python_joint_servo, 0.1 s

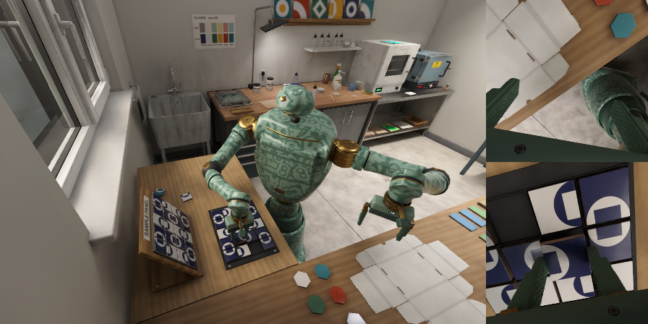R joints 73 13 -66 86 110 -130 61, 506 -39 41, 0 0 -100, 77 -64 0, 49. L joints 95 89 -62 121 159 -143 90, 346 425 229, 0 0 -100, 0 -100 0, 110. Torso joints 293. Base. Camera 993 249 847, -70 -40 -59, -51 86 2
right.servo_j([1.269, 0.218, -1.157, 1.496, 1.911, -2.276, 1.065])
right.gripper.move(0.049)
left.servo_j([1.658, 1.554, -1.087, 2.119, 2.769, -2.491, 1.577])
left.gripper.move(0.110)
torso.move(0.293)
base.move(0.000, 0.000, 0.000)

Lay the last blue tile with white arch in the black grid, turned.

right.servo_j([1.262, 0.217, -1.156, 1.492, 1.902, -2.270, 1.059])
right.gripper.move(0.039)
